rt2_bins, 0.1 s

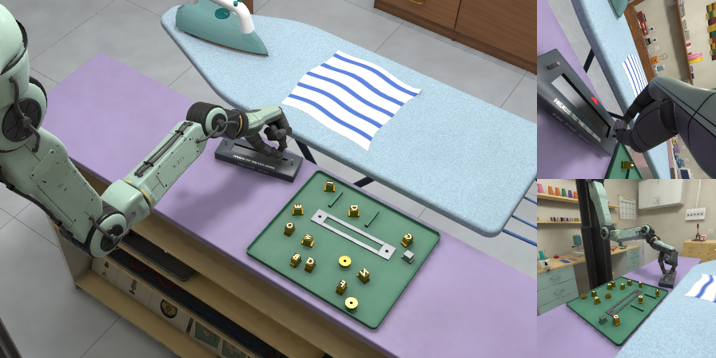R 658 184 74, 38 -35 -86, 82 56 13, 2, tips 19 42 148, 21 73 150, 8 54 76, -14 52 67. Camera 43 -875 1408, 31 57 -76, 87 -49 -1

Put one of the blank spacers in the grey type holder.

0 128 128 125 129 127 128 255 128 128 128 128 128 128 128 128 128 128 128 128
